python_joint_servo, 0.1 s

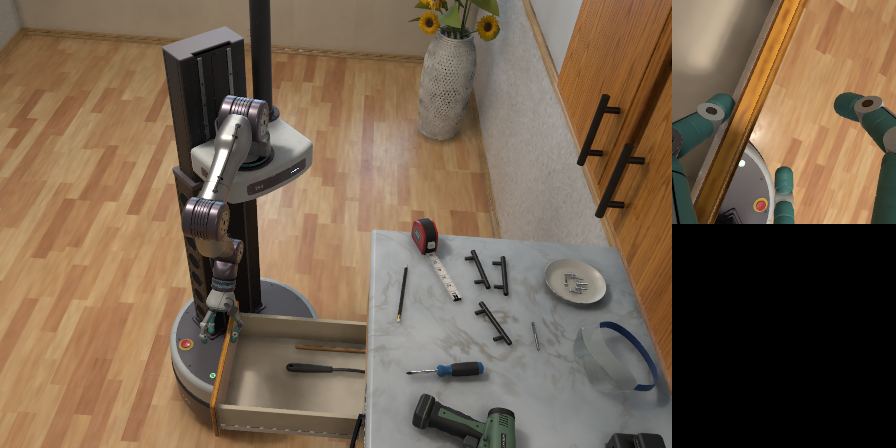R joints 53 99 117 -70 83, 241 -243 101, 33 -45 -83, -74 -67 7, 74, tips 0 -43 123, 38 22 123, -38 22 123. Torso joints 676. Camera 1175 -745 1461, -53 51 -68, 66 75 5
arm.servo_j([0.932, 1.730, 2.049, -1.226, 1.450])
arm.gripper.move(0.074)
arm.move_thumb(0.000, -0.043, 0.123)
arm.move_index(0.038, 0.022, 0.123)
arm.move_middle(-0.038, 0.022, 0.123)
torso.move(0.676)

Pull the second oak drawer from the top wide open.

arm.servo_j([0.918, 1.667, 2.136, -1.249, 1.447])
arm.gripper.move(0.096)
arm.move_thumb(0.000, -0.055, 0.123)
arm.move_index(0.048, 0.028, 0.123)
arm.move_middle(-0.048, 0.028, 0.123)
